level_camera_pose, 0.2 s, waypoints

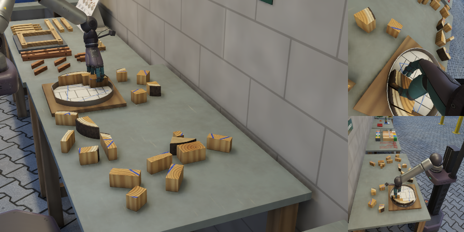R -345 815 2106, -10 95 28, 34 30 -89, 41, tips 15 19 125, 24 75 125, 6 75 125, -10 43 55, -22 42 51. Base. Camera 892, 0 44 90, 100 -1 0
R414704776490595528534530411041t500500500i500500500m500500500r500500500l500500500 B500500500

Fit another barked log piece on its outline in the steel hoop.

R413703778489595528534530411041l501499500
